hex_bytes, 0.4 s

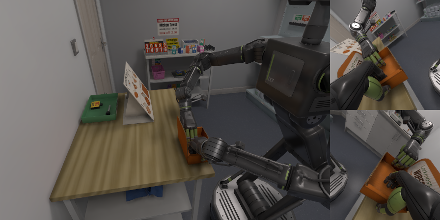R 118 597 715, 1 100 -3, 16 -3 -99, 59, tips 15 10 124, 21 88 125, 4 81 124, -12 84 121, -28 86 109. L 145 580 565, -2 98 19, 16 19 -97, 3, tips 15 -33 123, 21 -51 125, 4 -51 125, -12 -53 120, -27 -53 109. Base. Camera 1433, -1 52 85, 100 2 0

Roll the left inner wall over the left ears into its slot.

7D084D73277B7E98106868008008008007C97F880081A80A8008008008008008008147DF8187F882582EFFF7FD80980C80080080080380B7F48008008007F37F0805800800800
